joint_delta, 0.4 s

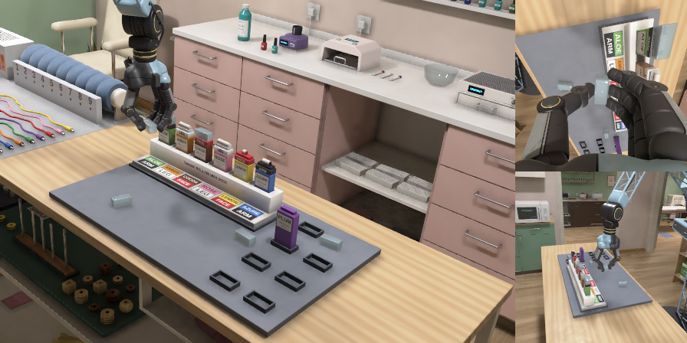R joints -23 44 14 100 -19 36 38, 645 385 1041, 5 1 -100, 98 18 6, 19, tips 0 -22 175, 30 19 178, 0 21 178, -30 20 178. Torso joints 679. Camera 172 -1129 1692, 43 79 -44, 89 -44 8

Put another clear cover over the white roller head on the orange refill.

R543550548354483598344485t500509497i500496499m500494498r500495499
